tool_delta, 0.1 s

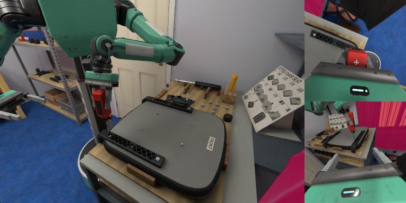R -488 295 455, 96 26 -7, -8 1 -100, 110. L -195 270 437, -11 94 -33, -95 0 31, 42. Base. Camera 523, -1 51 86, 100 1 0

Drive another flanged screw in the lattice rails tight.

R500500500 L500500500500500500490 B500500500
